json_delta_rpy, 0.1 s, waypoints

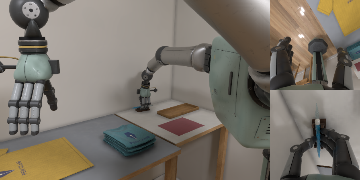R 373 -877 38, 13 -23 -96, -46 85 -27, 8, tips 0 -4 144, 23 24 147, 0 22 148, -23 24 147. L 604 125 335, 0 0 -100, 0 -100 0, 126, tips 0 76 145, 23 -74 147, 0 -74 147, -23 -74 147. Base. Camera 354 606 521, 5 -97 -24, -100 -5 0

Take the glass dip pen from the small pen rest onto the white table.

{"right": {"position": {"x": 0.0, "y": 0.0, "z": 10.0}, "grip": 0.00, "thumb": {"thumb_x": 0.0, "thumb_y": 3.7, "thumb_z": -1.8}, "index": {"index_x": 0.0, "index_y": 0.4, "index_z": 0.1}, "middle": {"middle_x": 0.0, "middle_y": -4.5, "middle_z": -1.4}, "ring": {"ring_x": 0.0, "ring_y": -0.3, "ring_z": 0.0}}, "left": {"position": {"x": -0.3, "y": 0.0, "z": 0.3}, "rotation": {"roll": -0.1, "pitch": -0.1, "yaw": 0.0}}, "base": {"forward": 0.1, "left": 0.2, "turn_left": 0.0}}
